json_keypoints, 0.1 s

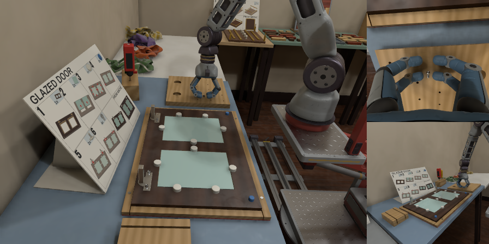R 682 -155 848, 0 16 -99, 100 -3 0, 18, tips 18 -17 130, 18 17 131, -18 17 130, -18 -17 130. Base. Camera 800 875 1356, -3 -85 -53, -100 0 5
{"arm": {"points": [681.4, -173.7, 966.5, 662.6, -154.4, 848.1, 700.6, -155.6, 847.9], "thumb": [18.3, -16.8, 130.2], "index": [18.4, 17.2, 130.5], "middle": [-18.4, 16.6, 130.5], "ring": [-18.4, -17.0, 130.4]}, "base": [0.0, 0.0, 0.000]}

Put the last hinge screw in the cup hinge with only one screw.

{"arm": {"points": [682.1, -165.1, 965.5, 663.6, -154.6, 845.9, 701.2, -156.1, 845.9], "thumb": [18.3, -16.7, 130.2], "index": [18.4, 16.5, 130.8], "middle": [-18.4, 16.6, 130.4], "ring": [-18.4, -16.4, 130.4]}, "base": [0.0, 0.1, 0.000]}
